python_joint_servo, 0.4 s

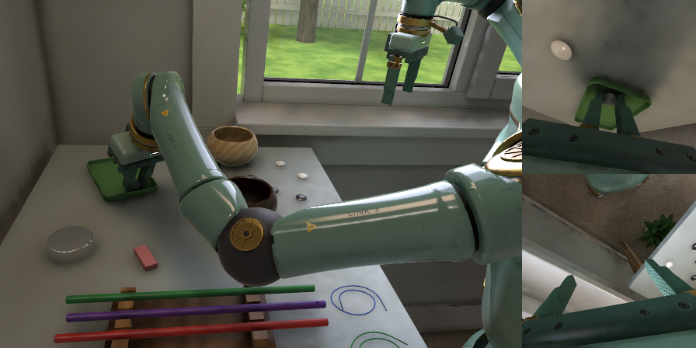R joints 147 42 -96 121 -96 112 -139, 449 -153 176, 0 0 -100, 0 100 0, 110. L joints 85 34 -41 75 84 -105 45, 752 297 21, 43 -8 -90, 18 98 0, 21. Torso joints 106. Camera 177 749 437, 49 -73 -48, -80 -59 8
right.servo_j([2.564, 0.730, -1.684, 2.105, -1.672, 1.953, -2.422])
right.gripper.move(0.110)
left.servo_j([1.477, 0.598, -0.721, 1.302, 1.474, -1.830, 0.794])
left.gripper.move(0.021)
torso.move(0.106)

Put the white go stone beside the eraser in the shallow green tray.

left.servo_j([1.476, 0.599, -0.722, 1.304, 1.476, -1.832, 0.796])
left.gripper.move(0.035)
